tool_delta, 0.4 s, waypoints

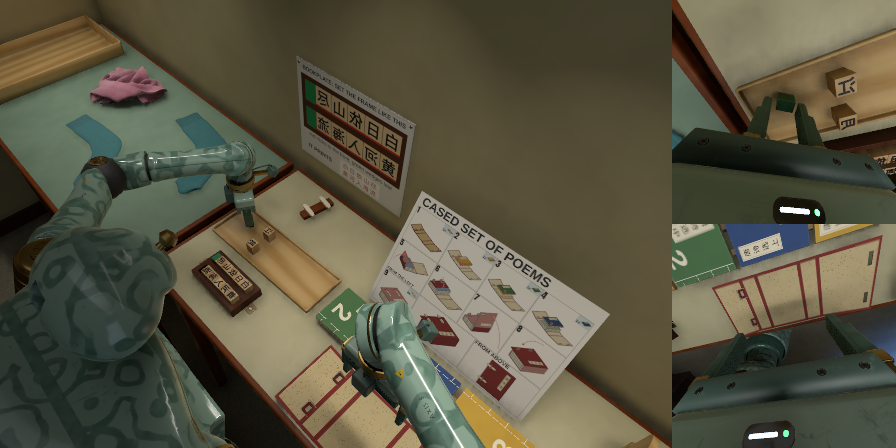R 69 779 290, -1 100 -1, 68 0 -73, 110. L -231 957 827, -1 100 0, 24 0 -97, 33. Base. Camera 994, 1 77 64, 100 -1 0

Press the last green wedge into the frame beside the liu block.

R500500500 L500500501500500499480 B500500500
